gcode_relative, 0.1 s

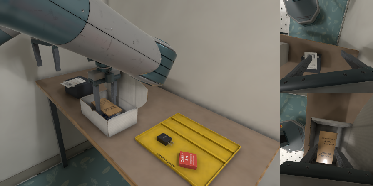R 608 -85 72, -1 0 -100, 94 -35 -1, 71. L 651 314 164, 0 0 -100, 0 100 0, 128. Base. Camera 33 -536 502, 80 40 -46, 46 -89 4

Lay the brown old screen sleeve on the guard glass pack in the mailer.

T1 G91 G1 X0.3 Y-0.5 Z-7.3 A0.0 B0.0 C0.0 S60.9
